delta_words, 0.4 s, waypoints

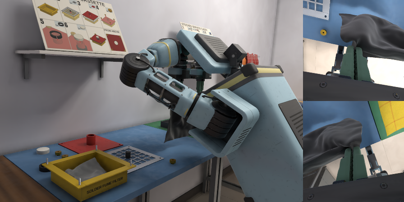R 250 140 1261, 0 100 0, 81 0 59, 2. L 128 137 1127, 1 100 0, 66 -1 75, 2. Base. Camera 410, 1 15 99, 100 -4 0

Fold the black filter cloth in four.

R down 2 cw 11 close 2 L down 3 near 1 tipaway 0 close 2 B500500500
